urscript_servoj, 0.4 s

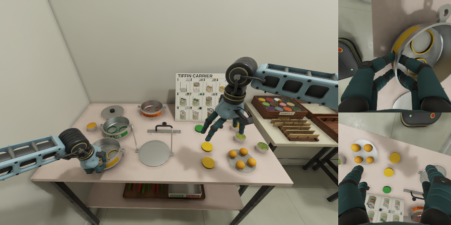R joints 129 65 -121 109 -74 89 130, 443 -300 241, 0 0 -100, 0 100 0, 112, tips 19 -66 131, 19 66 131, -19 66 131, -19 -66 131. L joints 91 41 -113 92 -101 58 46, 550 183 49, 24 -4 -97, 95 -18 24, 0, tips 18 7 130, 19 -5 130, -19 -5 130, -19 6 131. Torso joints 675. Base. Head -14 38. Camera 138 -22 608, 77 -20 -61, -25 -97 0
servoj([2.2471, 1.1269, -2.1160, 1.8988, -1.2879, 1.5583, 2.2638]) # right
rq_move(0) # right
set_thumb([0.019, -0.066, 0.131]) # right
set_index([0.019, 0.066, 0.131]) # right
set_middle([-0.019, 0.066, 0.131]) # right
set_ring([-0.019, -0.066, 0.131]) # right
servoj([1.5945, 0.7084, -1.9670, 1.6055, -1.7541, 1.0110, 0.7970]) # left
rq_move(255) # left
set_thumb([0.018, 0.007, 0.130]) # left
set_index([0.019, -0.005, 0.130]) # left
set_middle([-0.019, -0.005, 0.130]) # left
set_ring([-0.019, 0.006, 0.131]) # left
set_torso([0.675])
set_base([0.000, 0.000, 0.0000])
set_head([-0.2529, 0.6562])

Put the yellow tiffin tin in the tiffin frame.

servoj([2.2481, 1.1286, -2.1157, 1.9014, -1.2881, 1.5591, 2.2651]) # right
servoj([1.7480, 0.7628, -1.8720, 1.6951, -1.6351, 1.1901, 0.7373]) # left
set_thumb([0.018, -0.025, 0.105]) # left
set_index([0.019, 0.039, 0.086]) # left
set_middle([-0.019, 0.039, 0.085]) # left
set_ring([-0.019, -0.039, 0.083]) # left
